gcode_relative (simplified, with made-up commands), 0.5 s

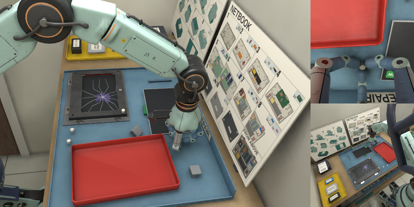R 571 -100 12, 0 1 -100, 59 81 1, 13, tips 0 -14 132, 13 7 132, -12 7 132. Base. Camera 297 -645 662, 25 73 -64, 96 -28 6

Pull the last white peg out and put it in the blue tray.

G91 G1 X0.0 Y0.0 Z0.0 A0.0 B0.0 C0.0 S18.8
M100 (thumb) 0.0 -3.6 0.1
M100 (index) 2.6 1.0 0.1
M100 (middle) -2.8 1.0 0.1
